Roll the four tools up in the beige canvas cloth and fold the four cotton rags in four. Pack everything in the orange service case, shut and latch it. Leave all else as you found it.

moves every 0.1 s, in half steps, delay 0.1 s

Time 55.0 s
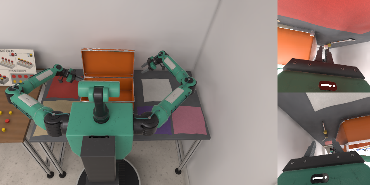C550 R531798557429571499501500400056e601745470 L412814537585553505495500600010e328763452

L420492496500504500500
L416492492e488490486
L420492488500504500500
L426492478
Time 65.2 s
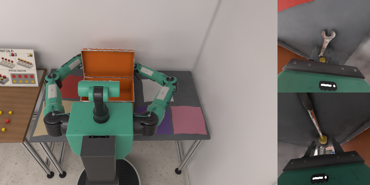C550 R483829555427568497504500400056e577761486 L437830562554582480534500594034e376768486

R500500498
hold
hold
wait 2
R498498498500500500460 L502504494500500500466
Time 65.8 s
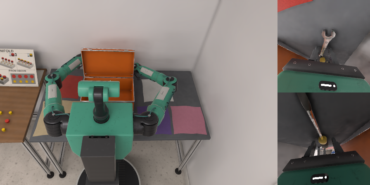C550 R482830555427568497504500400056e576762486 L437830562554582481534500594034e376768486

R498498498500500500460
R500498498500500500460
R500498498500500500473
hold
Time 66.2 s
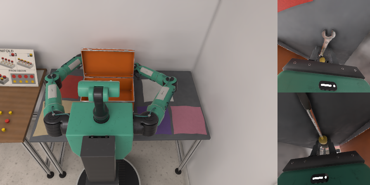C550 R482830555427568497504500400027e576762486 L437830562554582481534500594033e376768486

hold
L502504496
hold
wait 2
R502494498 L500500496
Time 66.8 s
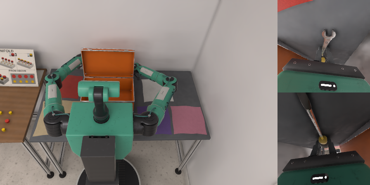C550 R482830555427568497504500400027e576762486 L437830562554582480534500594013e376768486

R506490498 L498496498
R510482498 L494486498
R514474498 L490476498
R520470496e510482496 L484470500
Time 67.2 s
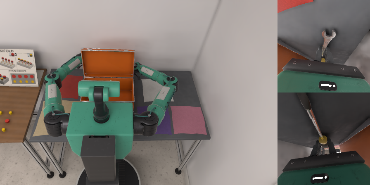C550 R484828555427568497504500400027e577761485 L436828562554582480534500594013e376768486

R526472497 L480468500
R532474499 L472468501
R538478501 L468472501
R538478501 L466474501
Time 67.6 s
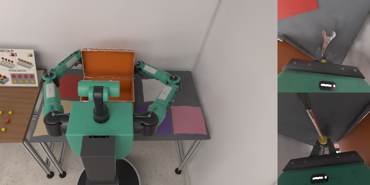C550 R490822555427568497504500400027e582757484 L431822563554582481534500594013e373764485

R534480499 L468478501
R526484499 L476484499
R516490498 L484488498
hold
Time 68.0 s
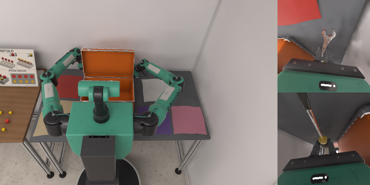C550 R497819555427568497504500400027e586755481 L425818564554582480534500594013e370763484

R502498498
R500498498
hold
R500496498
R510496498 L494496496
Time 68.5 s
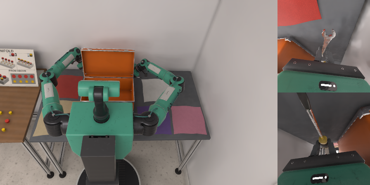C550 R497818555427568497504500400027e586755481 L425818564554582480534500594013e370762484

R522492499 L486492496500498500500
R540488499 L476488493500496500500e490490498
R558484497 L466486491500496500500
R576480500500502500500e526490483 L450480489500496500500
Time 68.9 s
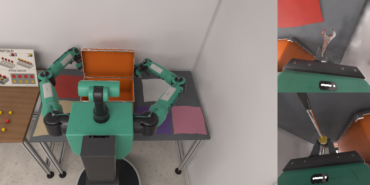C550 R504817556427568497504500400027e589755479 L421817563554582481532500595013e367761483

R582478500 L442478487500494500500
R586476500 L436476489500494500500
R584478498500502500500 L436478489500494500500
R584476498 L434476486500494500500
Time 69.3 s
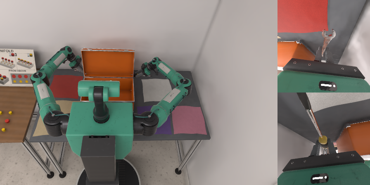C550 R522813556427568498503500400027e597753474 L408813561555582484528500596013e358759479

R576474492 L438474485500494500500
R561468477500500498500 L444472479500492500500
R543462461500502496500 L455472471500492500500e459484471
R523456443500500496500e541470457 L467470459500492500500
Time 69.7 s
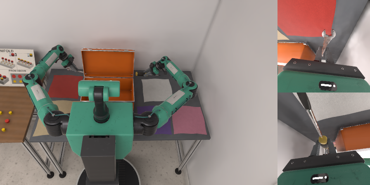C550 R538807553427569498502500400027e604751467 L395807558556582487523500597013e349757473

R512452430500500496500e541468449 L477466451500492500500
R504448424500500496500e539474449 L487464446500492500500
R500448422500498496500e535476449 L493464444500492500500
R498450426500498496500 L495466442498492498500
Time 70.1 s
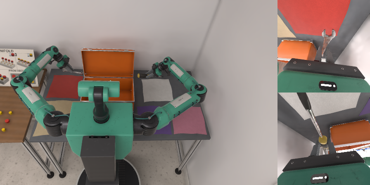C550 R540796538430571499501500400027e614744455 L391800547556582491517500599013e336753463

R494452428500500496500 L495464440500490498500
R480460430500500496500 L499464438500490500500
R466468433500500496500 L505466438500492500500
R449476437498500494500 L513470440498494500500
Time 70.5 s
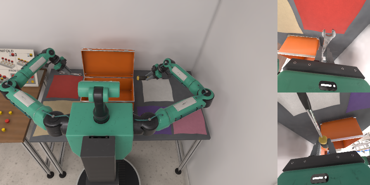C550 R537787522432573500501500400027e621741443 L391793534557582495509500600013e326750451

R437482443 L519474442498492500500
R431486444500498496500e494484510 L525476445500492498500e477486467
R433486444500498496500e494482510 L531476443500494498500
R431486442500500496500e490482516 L533478443500496500500
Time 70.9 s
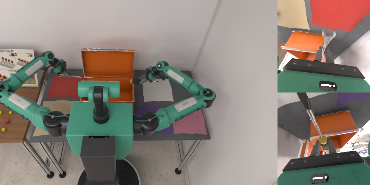C550 R523784510435576499502500400027e622738441 L395788522557582498503500600013e320748441

R433488444500500496500 L533480447500496500500
R439488449500500496500 L529482455500494500500
R449490457500500496500 L523488465
R465492469 L515490476498498498500
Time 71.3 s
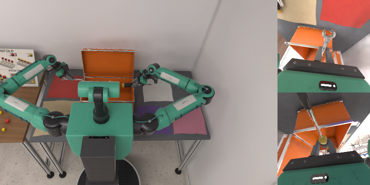C550 R509781499438578499501500400027e620735444 L402784511557582501499499600013e317746435

R478494481 L508492484
R490496492500500500500 L504496492500500500500
L502498496
hold
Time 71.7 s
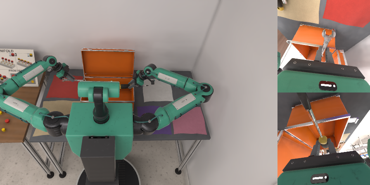C550 R505781495438579499501500400027e618733447 L404783509557582501499500600013e316746434

hold
hold
B497505500
B491513500
B484523499
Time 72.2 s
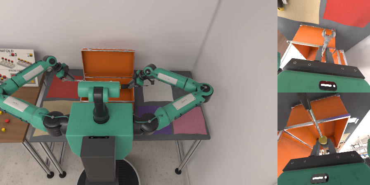C550 R504781495438578499501500400027e617733446 L403784508557582500499500600013e315746433

R492494490 B478531499
B473539499
B470545498
B466550498
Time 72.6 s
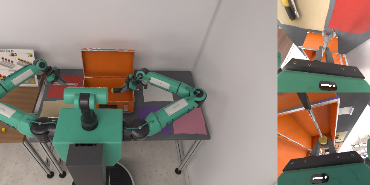C550 R490781483438579499501500400027e605733436 L388783497557582501499500600013e303746424

B464552498
B464553499
B464553498
B465551498
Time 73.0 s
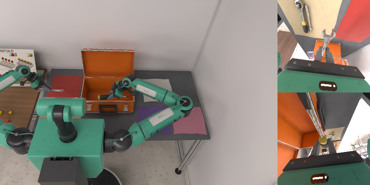C550 R467781467438579500501500400027e583733419 L366783481557582500500500600013e281746409

R502500500 B468547499
B472541499
B476534499
B482525499
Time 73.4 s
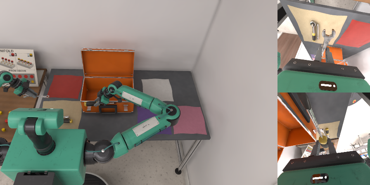C550 R448781452439579500500500400027e563733404 L347783467558582500500500600013e260746395

B488517500
B495508500
hold
hold
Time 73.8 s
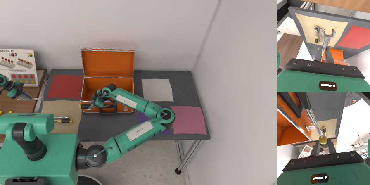C550 R442781448439579500500500400027e555733398 L341783463558582500500500600013e253746390

hold
hold
hold
hold
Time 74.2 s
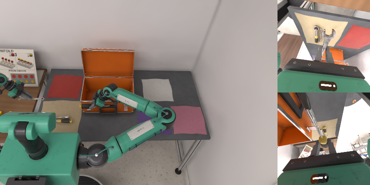C550 R443781448438579500500500400027e555733398 L342783463557582500500500600013e253746389

hold
hold
hold
R492500498
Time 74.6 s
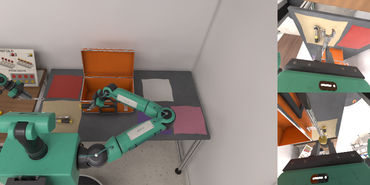C550 R443781448438579500500500400027e555733398 L341783463557582500500500600013e253746389

R480504502
R460508507500500498500
R444514511
R430518514500500496500
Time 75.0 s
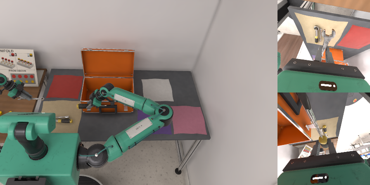C550 R436783450439579500500500400027e552732403 L342783463557582500500500600013e253746389

R422518516e436480575
R418520516502500496500e430480574
R420520516502500496500e426486570
R420520514e420490566
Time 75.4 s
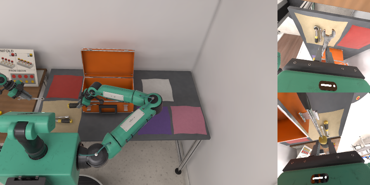C550 R419787454442581500500500400027e539728418 L341783463557582500500500600013e253746389

R418520516500498498500
R422524516500498496500
R430528514
R438536513502500498500
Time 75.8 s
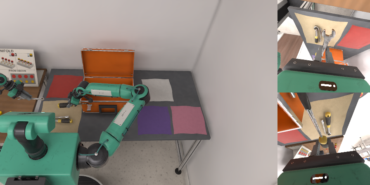C550 R401793458444583499502499400027e521727432 L341784463557582500500500600013e253746389

R446542511502502498500
R454546511e439516531
R458548511500500498500e445520527
R460550511e447524525
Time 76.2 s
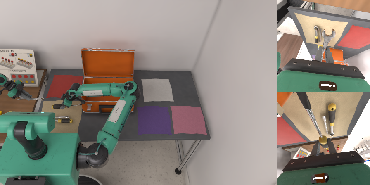C550 R389803461445584499501500400027e507729440 L341784463557582500500500600013e253746389

R460550511502500498500e447528523
R464546507e454526519
R470536505
R482524504500500498500
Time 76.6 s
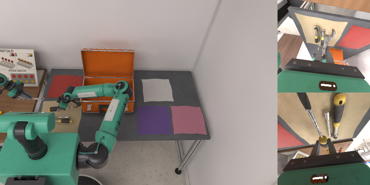C550 R380814463446584500501500400027e496734445 L341783463557582500500500600013e253746389

R492514502
R496504500
hold
hold
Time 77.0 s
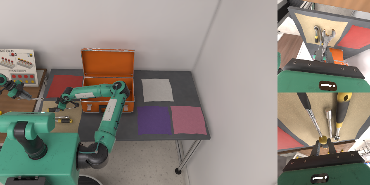C550 R377817464447585499501500400027e491737447 L341783463557582500500500600013e253746389

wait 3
R504498496
hold
R504498498
hold
hold
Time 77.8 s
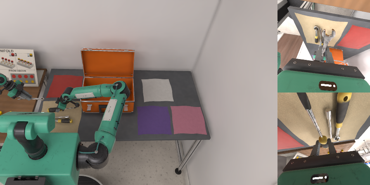C550 R378817464447585499501500400027e492737446 L341783463557582500500500600013e253746389

R502502498
R502508498
R502516498
R502522498
R502526498
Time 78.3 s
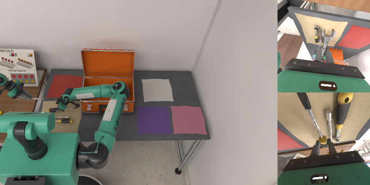C550 R378820464447585499501500400027e492738447 L341783463557582500500500600013e253746389

R500526498
R500524498
R502520498
R502514498
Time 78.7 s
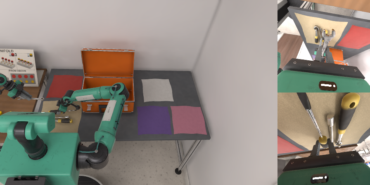C550 R377826464447585499501500400027e490742447 L341783463557582500500500600013e253746389

R502512496
R502508496
R502504498
hold
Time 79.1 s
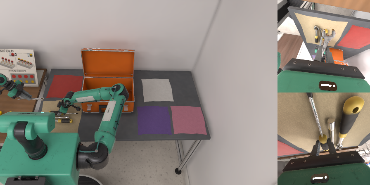C550 R378829464447585499501500400027e490744447 L341783463557582500500500600013e253746389

hold
hold
R500498498500500500510
R500498498500500500507
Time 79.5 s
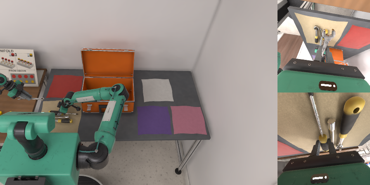C550 R378829464447585499501500400027e490744447 L341783463557582500500500600013e253746389

hold
hold
hold
hold
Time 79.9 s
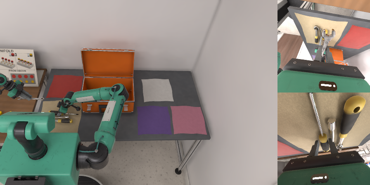C550 R377829464447585499501500400034e490744447 L341783463557582500500500600013e253746389

R504494498
R504488498
R506476498
R508466496
